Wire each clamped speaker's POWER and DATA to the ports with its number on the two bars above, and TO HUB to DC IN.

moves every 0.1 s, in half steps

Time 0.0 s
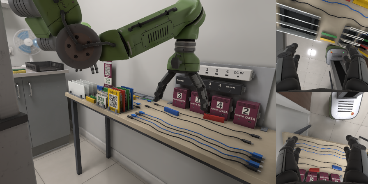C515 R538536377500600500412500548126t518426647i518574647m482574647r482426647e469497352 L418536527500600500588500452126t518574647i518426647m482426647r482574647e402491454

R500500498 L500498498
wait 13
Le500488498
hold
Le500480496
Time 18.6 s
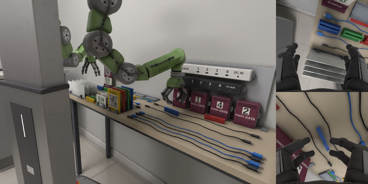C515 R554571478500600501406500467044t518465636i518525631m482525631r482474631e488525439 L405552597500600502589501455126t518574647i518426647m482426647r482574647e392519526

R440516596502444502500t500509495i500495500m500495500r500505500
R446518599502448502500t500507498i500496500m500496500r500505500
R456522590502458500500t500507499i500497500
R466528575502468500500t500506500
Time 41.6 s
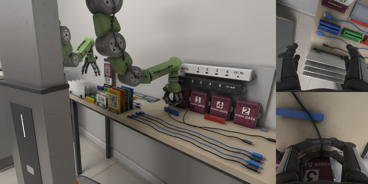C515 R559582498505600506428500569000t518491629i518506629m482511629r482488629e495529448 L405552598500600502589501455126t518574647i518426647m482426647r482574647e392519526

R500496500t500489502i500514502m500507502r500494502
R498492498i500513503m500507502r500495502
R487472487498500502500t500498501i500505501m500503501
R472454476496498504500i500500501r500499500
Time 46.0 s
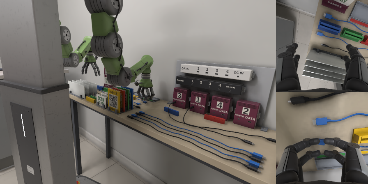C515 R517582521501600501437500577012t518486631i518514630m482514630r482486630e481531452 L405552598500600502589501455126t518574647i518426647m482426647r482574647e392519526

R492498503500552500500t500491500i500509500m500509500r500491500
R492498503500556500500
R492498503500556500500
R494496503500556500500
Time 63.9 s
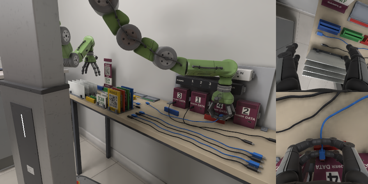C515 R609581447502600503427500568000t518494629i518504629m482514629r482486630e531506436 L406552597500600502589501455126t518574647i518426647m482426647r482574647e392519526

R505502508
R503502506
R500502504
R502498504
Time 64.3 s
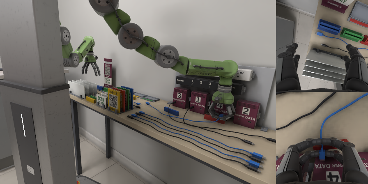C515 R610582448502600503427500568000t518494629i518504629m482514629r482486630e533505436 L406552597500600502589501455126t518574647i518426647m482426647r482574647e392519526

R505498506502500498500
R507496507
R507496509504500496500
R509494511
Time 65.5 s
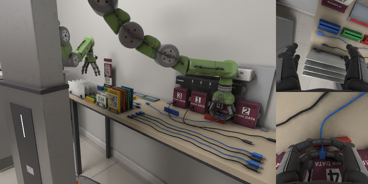C515 R611582449505600506427499569000t518494629i518504629m482514629r482486630e534504437 L405551597500600503589501455126t518574647i518426647m482426647r482574647e392519526

R502492502t500492501i500508500m500499499r500502498
R500492502t500488503i500515502m500505501r500496501
Rt500487503i500517503r500495501
R496490500t500493501i500513502m500505501r500495500
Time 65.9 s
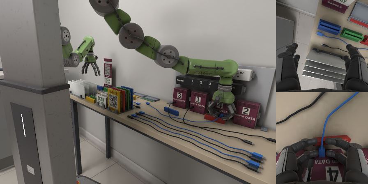C515 R612581450505600506427500568017t518483631i518515630m482517630r482483631e533505437 L406552598500600502589501455126t518574647i518426647m482426647r482574647e392519526

R485474487498500502500t500498500i500504501m500502501r500497500
R470456477496500504500r500499500
R440452479494510505500t500501500i500498500r500501500
R413462492493522507500m500499500
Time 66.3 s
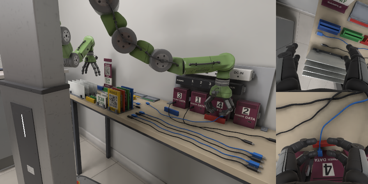C515 R603573446503600503431500572023t518481631i518519631m482519631r482481631e526509435 L406552597500600503589501455126t518574647i518426647m482426647r482574647e392519526

R397476517495534506500
R395484541498540504500
R398492555500540502500
R403496561500540502500
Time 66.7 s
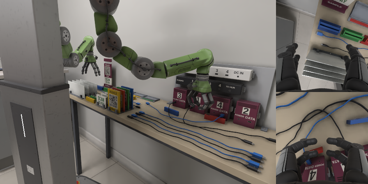C515 R581570455502600501454500589022t518481631i518519631m482518631r482481631e508518437 L405552598500600502589501455126t518574647i518426647m482426647r482574647e392519526

R405498564500540502500
R405498566500540502500
R407498566500540502500
R408498568500540502500
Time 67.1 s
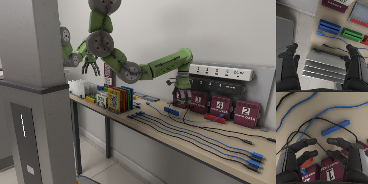C515 R562570469503600500482501598022t518481631i518519631m482518631r482481631e493523438 L405552597500600502589501455126t518574647i518426647m482426647r482574647e392519526

R408500570502540502500
R410502572502540502500
R410502570500540502500
R410502570500538502500
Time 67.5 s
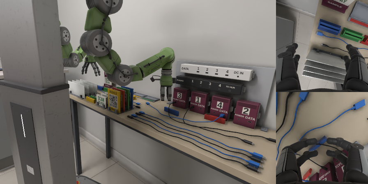C515 R543570485503600499511501599022t518481631i518519631m482518631r482481631e483526439 L405552598500600502589501455126t518574647i518426647m482426647r482574647e392519526

R410502570502538502500
R410504570502540502500
R410506570502542502500
R410508568502542502500
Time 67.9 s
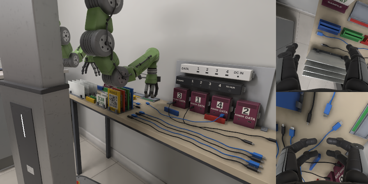C515 R523571500502600499540500592022t518481631i518519631m482518631r482481631e478529440 L405552598500600502589501455126t518574647i518426647m482426647r482574647e392519526

R409514566502542502500
R411522564502540502500
R422530555502536502500
R436536544502530502500
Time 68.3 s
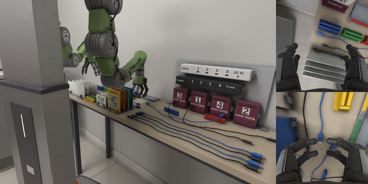C515 R506577512502600499564500577022t518481631i518519631m482518631r482481631e476531443 L405552598500600502589501455126t518574647i518426647m482426647r482574647e392519526

R458538528502522502500
R479534514502512502500
R492522503
R498508498
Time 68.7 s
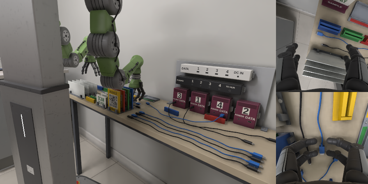C515 R502583516501600499569500572022t518481631i518519631m482518631r482481631e475533444 L405552598500600502589501455126t518574647i518426647m482426647r482574647e392519526

R500502498500500500500
R500500498
hold
hold
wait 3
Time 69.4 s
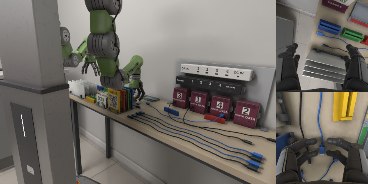C515 R501583516501600499569500572022t518481631i518519631m482518631r482481631e475533444 L405552598500600502589501455126t518574647i518426647m482426647r482574647e392519526

R502500496
hold
hold
hold
R500508498t500497500i500502500m500503500r500497500
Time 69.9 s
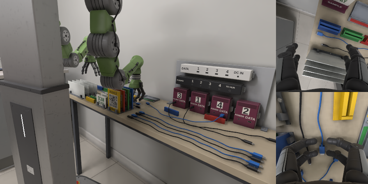C515 R502583515501600499569500572022t518481631i518519631m482518631r482481631e475533444 L405552598500600502589501455126t518574647i518426647m482426647r482574647e392519526

R500516498
R500518498t500498500r500498500
R500516498
R500514498
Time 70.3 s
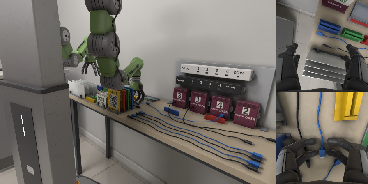C515 R502587515501600499569500572026t518479631i518521631m482521631r482479631e475533444 L405552598500600502589501455126t518574647i518426647m482426647r482574647e392519526

R500510498
R500506498
hold
Ri500501500
hold
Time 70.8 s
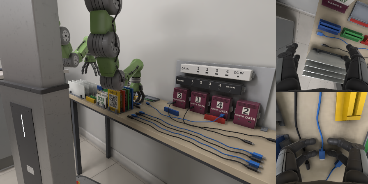C515 R502588515501600499569500572026t518479631i518521630m482521631r482479631e475534443 L405552598500600502589501455126t518574647i518426647m482426647r482574647e392519526

hold
hold
Rt500505500i500496500m500495500r500505500
hold
Ri500495500m500495500r500505500
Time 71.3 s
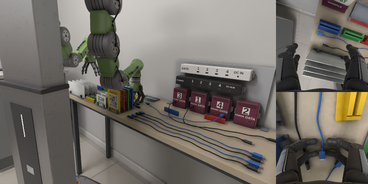C515 R502588515501600499569500572019t518483630i518518630m482517631r482483631e475534443 L405552598500600502589501455126t518574647i518426647m482426647r482574647e392519526

Rt500503500i500496500m500495500r500505500
Ri500496500m500495500r500505500
Rt500502500i500496500m500499500r500501500
Rt500503501i500496501
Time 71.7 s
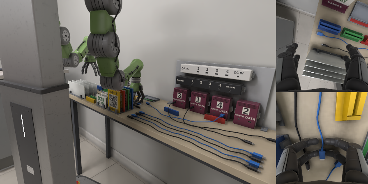C515 R502588515501600499569500572012t518486630i518513630m482515631r482485631e475534444 L405552598500600502589501455126t518574647i518426647m482426647r482574647e392519526

Rt500504501i500496501r500499500
Rt500504500i500495500
Rt500504500i500495500
Rt500503500i500495500
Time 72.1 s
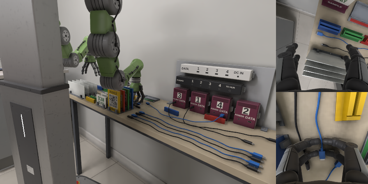C515 R502588515501600499569500572003t518490630i518509630m482515631r482484631e475534444 L405552598500600502589501455126t518574647i518426647m482426647r482574647e392519526

Rt500503500i500495500
Rt500503500i500495500
Rt500504500i500494500
Rt500503497i500493496m500494497r500507497
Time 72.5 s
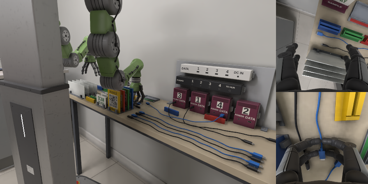C515 R502588515501600499569500572000t518491632i518507632m482515631r482484631e475534444 L405552598500600502589501455126t518574647i518426647m482426647r482574647e392519526

Rt500512491i500481486m500481489r500520488
Rt500519484i500472475m500472479r500529478
Rt500520483i500470473m500470476r500531475
Rt500519484i500471474r500531476
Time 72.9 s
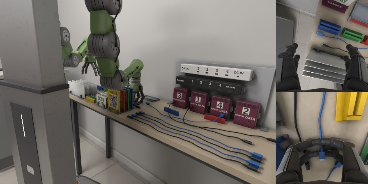C515 R502588515501600499569500572000t518494629i518504629m482513630r482485630e475534443 L405552598500600502589501455126t518574647i518426647m482426647r482574647e392519526

Rt500518486i500473476
hold
hold
Rt501518486
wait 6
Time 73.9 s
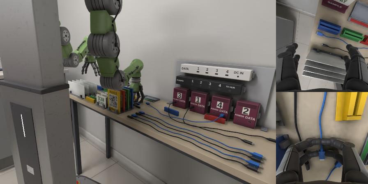C515 R502588515501600499569500572000t519494629i518504629m482513630r482485630e475534443 L405552598500600502589501455126t518574647i518426647m482426647r482574647e392519526

R504470496
R513440491
R538426475
R562426456
